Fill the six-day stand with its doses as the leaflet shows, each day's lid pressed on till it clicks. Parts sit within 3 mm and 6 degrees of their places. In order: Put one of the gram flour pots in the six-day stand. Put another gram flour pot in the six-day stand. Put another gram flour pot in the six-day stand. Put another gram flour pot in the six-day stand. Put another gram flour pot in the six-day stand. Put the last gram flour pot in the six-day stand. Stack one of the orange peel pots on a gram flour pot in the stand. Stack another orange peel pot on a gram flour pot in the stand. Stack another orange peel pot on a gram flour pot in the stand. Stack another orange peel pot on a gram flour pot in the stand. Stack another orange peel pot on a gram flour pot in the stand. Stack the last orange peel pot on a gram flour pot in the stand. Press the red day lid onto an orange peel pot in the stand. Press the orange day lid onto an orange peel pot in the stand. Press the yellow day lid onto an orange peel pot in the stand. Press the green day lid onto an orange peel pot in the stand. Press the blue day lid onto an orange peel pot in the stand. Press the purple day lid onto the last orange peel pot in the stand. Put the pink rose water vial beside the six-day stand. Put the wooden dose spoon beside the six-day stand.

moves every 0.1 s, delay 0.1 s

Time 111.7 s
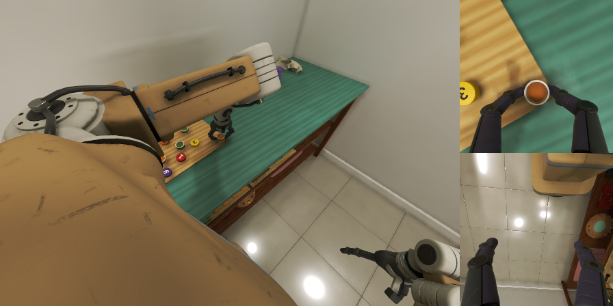C552 R606655258500600500433500575126t500426646i500574647e564604205 L489642389493595529597500526037t500528646i500474646e511539330 E548551

L499497499
L499485498t500490498
L496471498500499500500i500514496
L483468493500496500500
L467472488500492500500
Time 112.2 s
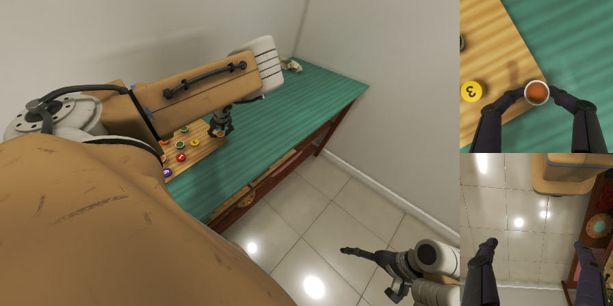C552 R606655258500600500433500575126t500426646i500574647e564604205 L489636389493595529597500526034t500527646i500475646e512535329 E548551

L456480484500490500500
L451486483499489500500
L450489483499488500500e484491516
L450489483500488500500e482491517
L449489482500488501500e481492517
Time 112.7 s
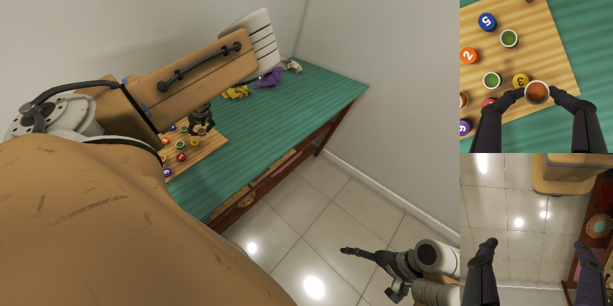C552 R606655258500600500433500575126t500426646i500574647e564604205 L466627382488595527590499543034t500527646i500476646e507527333 E548551

L450490482500488501500e479495518
L449490482499488501500
L450491482499488500500
L450491482500488500500
L451491482500488500500
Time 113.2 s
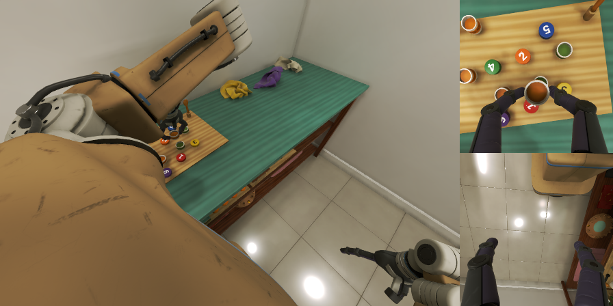C552 R606655258500600500433500575126t500426646i500574647e565604205 L439622373482595524579500562034t500527646i500476646e494524343 E548551

L450490482500488501500
L450491482500489501500
L449492482500489501500
L449492482500488500500e456496511
L451492482500488500500
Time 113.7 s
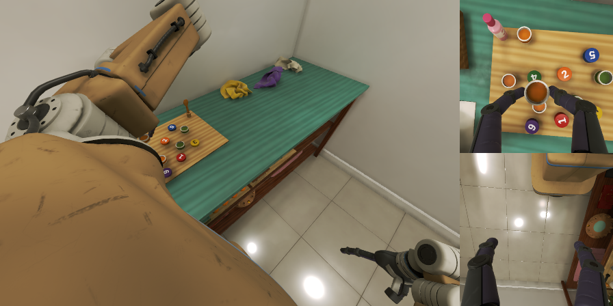C552 R606655258500600500433500575126t500426646i500574647e565604205 L412618364477595519564500577034t500527646i500476646e474523353 E548551

L451493481500488501500
L450493481500488501500
L450493482500488500500
L451495482501489500500
L450497481501488501500
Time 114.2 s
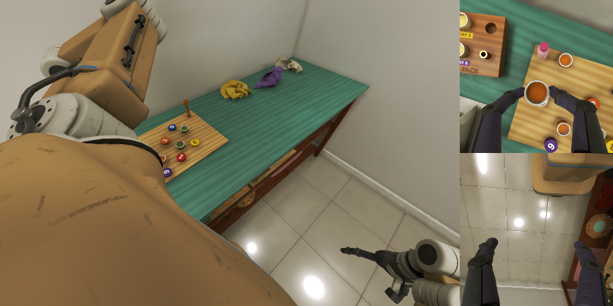C552 R606655258500600500433500575126t500426646i500574647e565604205 L385615355474596513545500589034t500527646i500476646e450523355 E548551

L450499481500488501500
L450500481500488501500
L450502481501489500500
L449505481501489500500
L450507482500488501500
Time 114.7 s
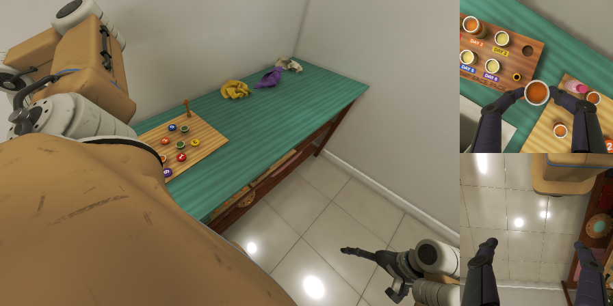C552 R606655258500600500433500575126t500426646i500574647e565604205 L358616345471596507525500597034t500527646i500476646e426528350 E548551

L451506482500488501500
L451507483501489501500
L450508482501489501500
L458511484501490501500
L470512488501493501500t500490497i500513497
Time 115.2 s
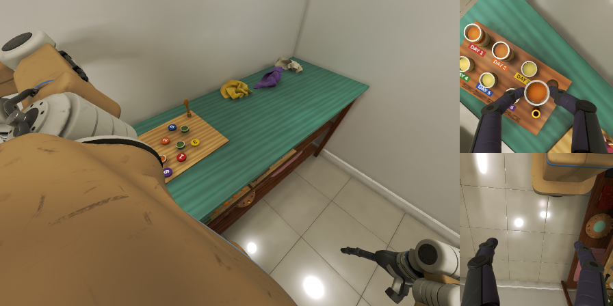C552 R607655258500600500433500575126t500426646i500574647e566604205 L332621336471596500503501600034t500527646i500476646e404538336 E548551

L483507494
L494501498501499501500
hold
L501498500501500501500
hold
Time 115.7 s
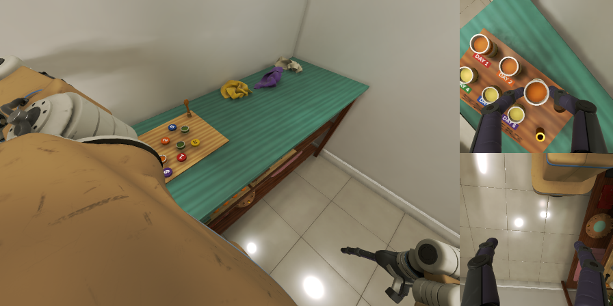C552 R607655258500600500433500575126t500426646i500574647e566604205 L323625333470595498496501600034t500526646i500475646e396543326 E548551

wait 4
L501499499
hold
hold
hold
L501510499
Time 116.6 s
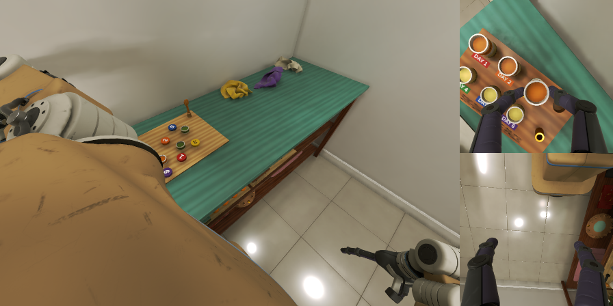C552 R607655258500600500433500575126t500426646i500574647e566604205 L324625333470595499496500600034t500526646i500475646e396543327 E548551

L501521499
L500522498
L500516498
L500507499
hold
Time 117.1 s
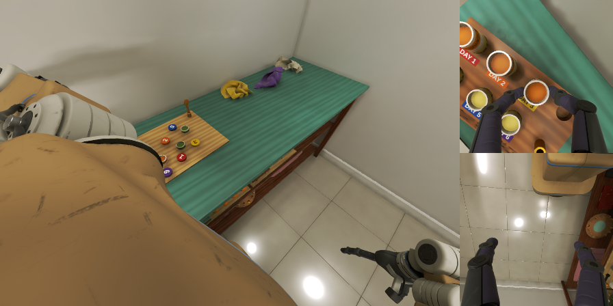C552 R607655258500600500433500575126t500426646i500574647e566604205 L324634334470595499496500600034t500526645i500475646e395547325 E548551

hold
hold
L500499498500501499500t500495499i500507499
L500499498500502499500t500501500i500501500
L501499498500503500500t500502500i500498500
L501498498500503500500t500504500i500496500
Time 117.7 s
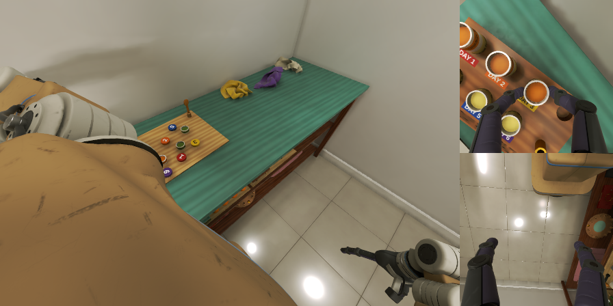C552 R607655258500600500433500575126t500426646i500574647e566604205 L323634334470595499498500600036t500527646i500474647e394547323 E548551

L501496499500503500500t500510500i500489500
L500493499t500510500i500489500
L501483499501498500500
L505473500501495500500
L519471505500498500500
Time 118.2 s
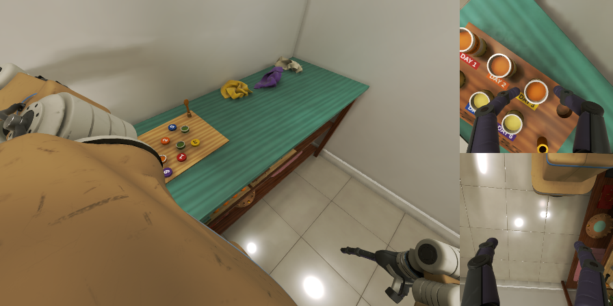C552 R607655258500600500433500575126t500426646i500574647e566604205 L324631333470595500500500600058t500538646i500463647e395545325 E548551

L534475510500503500500
L545480514500505500500
L551485515499506500500
L552489514499506500500
L552491513499506500500
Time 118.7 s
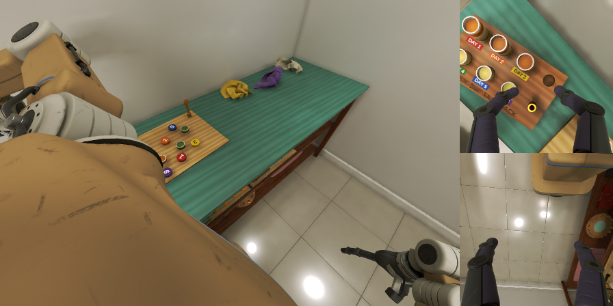C552 R607655258500600500433500575126t500426646i500574647e566604205 L341619340469595502504499600060t500539646i500462647e413532343 E548551

L553492513499507500500
L553492512499507499500
L553494511499506499500
L553497511500506500500
L553502510500506500500
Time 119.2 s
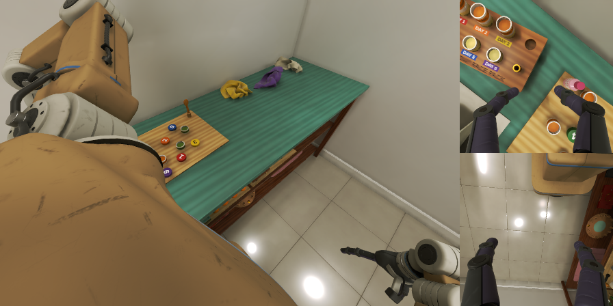C552 R606655258500600500433500575126t500426646i500574647e565604205 L369615347468595506516500599060t500539646i500462647e437522353 E548551

L553507510500507499500
L551511508499507499500
L551513507499506500500e543500498
L552514507500506500500e546503496
L551515506500506500500e547506493
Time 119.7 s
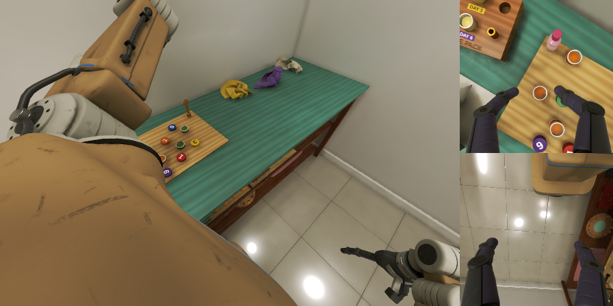C552 R606655258500600500433500575126t500426646i500574647e565604205 L397620352469595509528500596060t500539646i500462647e462520354 E548551

L551516505500506500500
L550517505500506500500
L541517503500505500500
L530517501500503500500
L516511501
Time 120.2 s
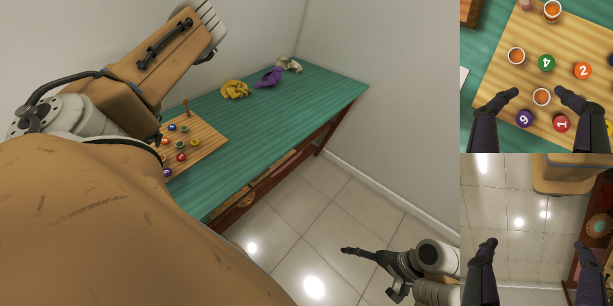C552 R606655258500600500433500575126t500426646i500574647e565604205 L423629356469594512538500593060t500539646i500462647e485525349 E548551

L506503500500501499500
hold
hold
hold
hold
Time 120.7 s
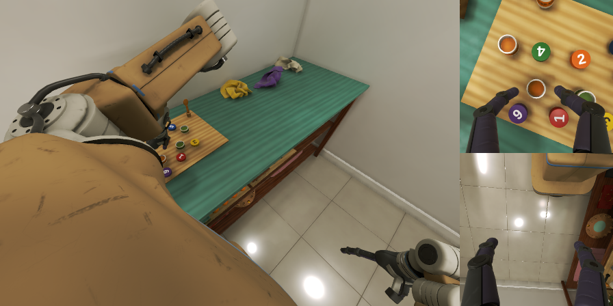C552 R606655258500600500433500575126t500426646i500574647e565604205 L427632356470594513540500592060t500539646i500462647e489528347 E548551

hold
L498498499
hold
hold
hold
L500508498t500495500i500505500
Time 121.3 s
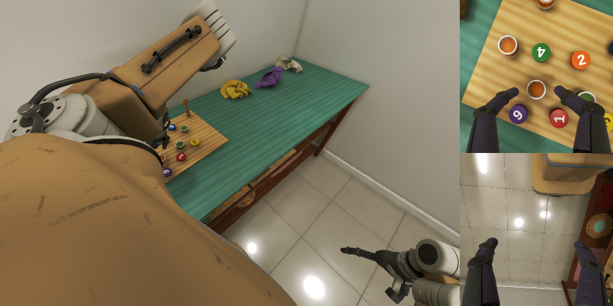C552 R606655258500600500433500575126t500426646i500574647e565604205 L427632356470594513540500592060t500539646i500462647e489528348 E548551

L501518497
L500521498t500495500i500505500
L500518498t500496500i500505500
L500510498t500496500i500505500
L500502498501500500500t500496500i500505500
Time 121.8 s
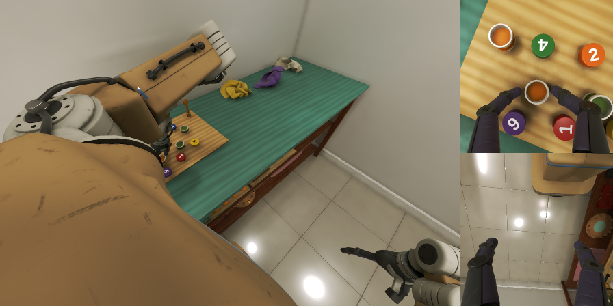C552 R606655258500600500433500575126t500426646i500574647e565604205 L427641356470595513539500592047t500532646i500468647e489536348 E548551

L500499499t500496500i500505500
Lt500496500i500505500
Lt500496500i500505500
Lt500499500i500505500
Lt500498499i500505498
Lt500494499i500510497
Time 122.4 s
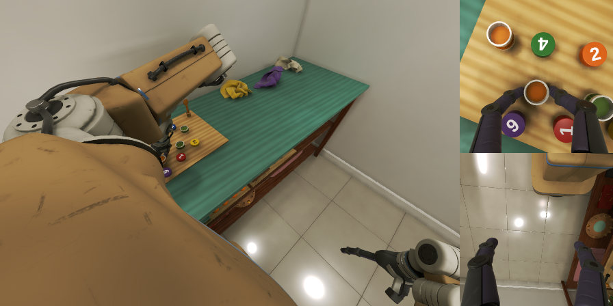C552 R606655258500600500433500575126t500426646i500574647e565604205 L427642356470594513539500592036t500528646i500474647e489537348 E548551

L500496499t500490497i500514495
L499483498i500513496
L496470497500499500500t500489497i500514496e497473500
L483468492500496500500e485471505
L467473487500492500500
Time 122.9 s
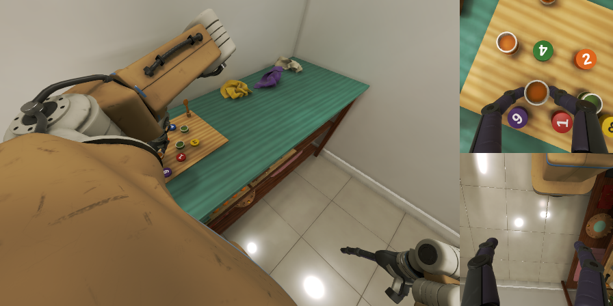C552 R606655258500600500433500575126t500426646i500574647e565604205 L426634355470594513538499592034t500526645i500476646e488532348 E548551

L455481484500489500500
L451487482500488500500
L451490480500488500500
L452490479500488501500
L451491478500488501500
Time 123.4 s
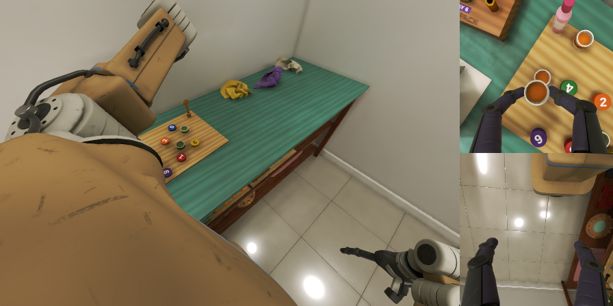C552 R606655258500600500433500575126t500426646i500574647e565604205 L402627346468594506519500598034t500526645i500476646e468526355 E548551

L452492477500488500500
L452492476500488500500e452501498
L453492475500488501500
L454493474500488501500
L454494473501488500500
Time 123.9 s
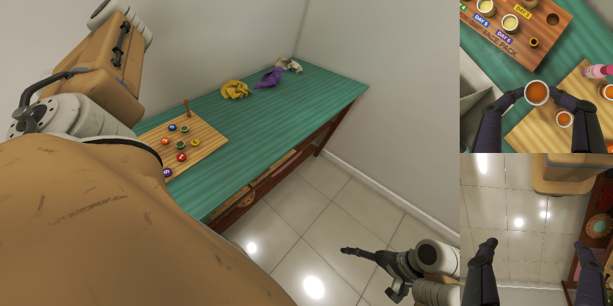C552 R606655258500600500433500575126t500426646i500574647e565604205 L376623334467594499496500600034t500526645i500476646e443527355 E548551

L454494472501488500500
L454495471500487501500
L456496471500488501500
L457496470500488501500
L457496469501488501500
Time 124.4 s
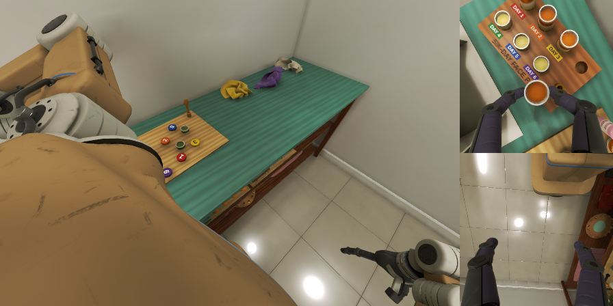C552 R607655258500600500433500575126t500426646i500574647e566604205 L352621320468594491474500596034t500526645i500476646e421532348 E548551

L457497467501488500500
L458498466500488500500
L459499466500488501500
L458500465501488501500
L461503466501489501500
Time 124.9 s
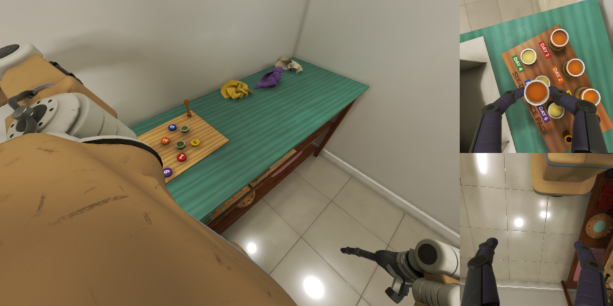C552 R607655258500600500433500575126t500426646i500574647e566604205 L329621303471594484452501588034t500526645i500476646e400539332 E548551

L468506470501491501500
L477509478501493501500
L487506488
hold
hold
